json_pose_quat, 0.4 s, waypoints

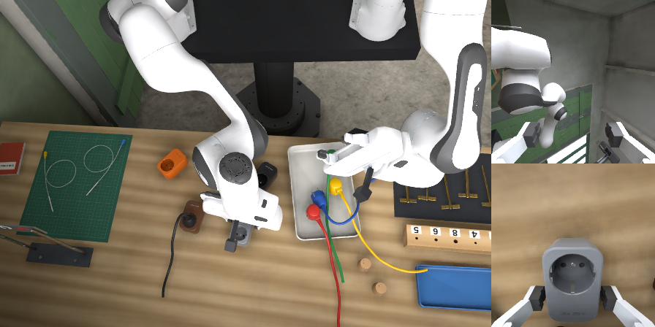R 785 -58 32, 13 -3 -99, -23 -97 0, 64. L 684 156 273, 0 -87 50, 0 50 87, 76. Camera 1069 50 1083, -39 -10 -92, -4 100 -9
{"right": {"position": [0.785, -0.058, 0.032], "rotation": [0.007, 0.991, -0.115, 0.068], "gripper": 0.064}, "left": {"position": [0.684, 0.156, 0.273], "rotation": [0.866, 0.500, 0.000, -0.001], "gripper": 0.076}}

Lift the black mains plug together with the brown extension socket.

{"right": {"position": [0.776, -0.079, 0.097], "rotation": [0.015, 0.986, -0.114, 0.123], "gripper": 0.046}, "left": {"position": [0.683, 0.156, 0.274]}}
